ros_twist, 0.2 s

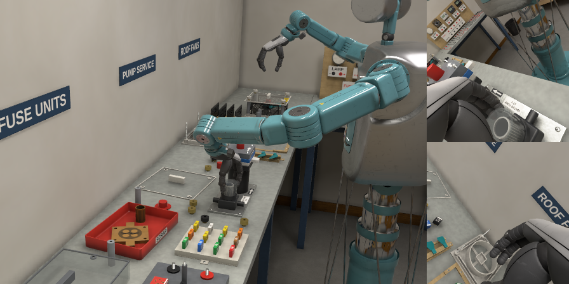R 473 -339 345, 0 0 -100, 97 26 0, 36, tips 14 21 124, 24 72 125, 6 73 125. L 486 295 82, -1 3 -100, 36 93 2, 51, tips 15 -14 124, 24 -80 126, 6 -80 126. Base. Camera 190 1695 699, 23 -92 -32, -97 -26 4

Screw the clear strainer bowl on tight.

right_twist: {linear: {x: 0.000, y: 0.000, z: 0.000}, angular: {x: 0.00, y: 0.00, z: 0.00}}
right_gripper: {position: 0.036}
right_thumb: {thumb_x: 0.000, thumb_y: 0.000, thumb_z: 0.000}
right_index: {index_x: 0.000, index_y: 0.000, index_z: 0.000}
right_middle: {middle_x: 0.000, middle_y: 0.000, middle_z: 0.000}
left_twist: {linear: {x: 0.000, y: -0.001, z: 0.003}, angular: {x: 0.02, y: -0.03, z: 2.03}}
left_gripper: {position: 0.051}
left_thumb: {thumb_x: 0.000, thumb_y: 0.000, thumb_z: 0.000}
left_index: {index_x: 0.000, index_y: 0.000, index_z: 0.000}
left_middle: {middle_x: 0.000, middle_y: 0.000, middle_z: 0.000}
cmd_vel: {linear: {x: 0.000, y: 0.000}, angular: {z: 0.00}}
